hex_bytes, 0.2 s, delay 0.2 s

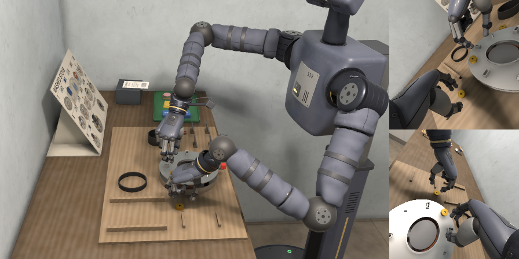R -31 766 1207, 0 100 -1, -40 -1 -92, 35, tips 14 22 124, 24 71 126, 7 72 126, -10 41 60, -22 40 54. L 12 807 1049, 0 100 1, 96 0 -27, 35, tips 15 -22 125, 24 -72 125, 6 -72 125, -10 -40 66, -21 -39 59. Base. Camera 1732, 3 48 87, 100 -5 0

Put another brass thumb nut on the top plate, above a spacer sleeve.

7706A182C8197F5597A098008008008008008008008008008017FA80D8008008008007EC808800800800A22800800800800800800800800800800800800800800800800800800
